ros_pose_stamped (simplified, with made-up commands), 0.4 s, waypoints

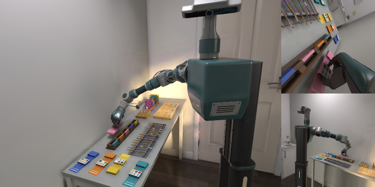R 500 -530 66, 35 -23 -91, 37 93 -9, 22, tips 15 21 124, 15 72 126, 6 44 68, -10 41 60, -22 40 55. Base. Camera 341 670 625, -3 -96 -26, -100 4 -5
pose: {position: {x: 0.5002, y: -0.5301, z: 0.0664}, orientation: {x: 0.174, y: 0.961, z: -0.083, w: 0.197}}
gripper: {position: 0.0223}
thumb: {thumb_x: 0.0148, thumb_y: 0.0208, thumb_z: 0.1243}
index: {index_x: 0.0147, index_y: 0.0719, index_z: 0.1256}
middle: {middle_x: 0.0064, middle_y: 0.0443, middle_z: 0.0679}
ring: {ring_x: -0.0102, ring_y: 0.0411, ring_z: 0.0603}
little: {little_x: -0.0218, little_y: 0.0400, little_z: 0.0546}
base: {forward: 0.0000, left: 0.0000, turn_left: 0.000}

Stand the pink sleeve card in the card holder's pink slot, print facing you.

pose: {position: {x: 0.4899, y: -0.5183, z: 0.1119}, orientation: {x: 0.062, y: 0.910, z: -0.260, w: 0.316}}
gripper: {position: 0.0071}
thumb: {thumb_x: 0.0149, thumb_y: 0.0259, thumb_z: 0.1234}
index: {index_x: 0.0152, index_y: 0.0669, index_z: 0.1248}
middle: {middle_x: 0.0063, middle_y: 0.0443, middle_z: 0.0681}
ring: {ring_x: -0.0102, ring_y: 0.0412, ring_z: 0.0604}
little: {little_x: -0.0214, little_y: 0.0399, little_z: 0.0546}
